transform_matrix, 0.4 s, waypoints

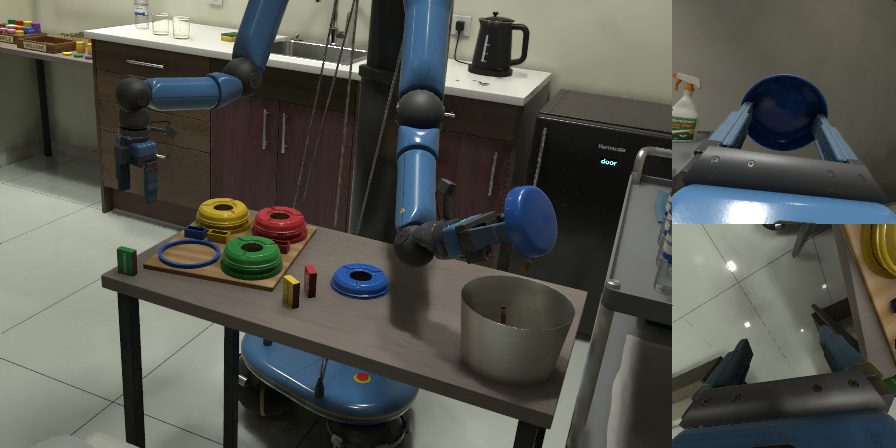R 539 -214 67, 0 0 -100, 0 100 0, 94. L 449 681 251, 3 87 49, 100 -3 0, 84. Base. Camera 1424 1099 653, -72 -58 -38, -65 76 7
right matrix: -1.000 0.000 0.000 0.539 0.000 1.000 0.000 -0.214 0.000 0.000 -1.000 0.067; gripper: 0.094
left matrix: -0.015 1.000 0.025 0.449 -0.490 -0.030 0.871 0.681 0.871 0.001 0.490 0.251; gripper: 0.084
base: 0.000 0.000 0.000

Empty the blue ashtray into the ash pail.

left matrix: -0.027 0.999 0.046 0.449 -0.560 -0.053 0.827 0.677 0.828 -0.003 0.561 0.258; gripper: 0.091
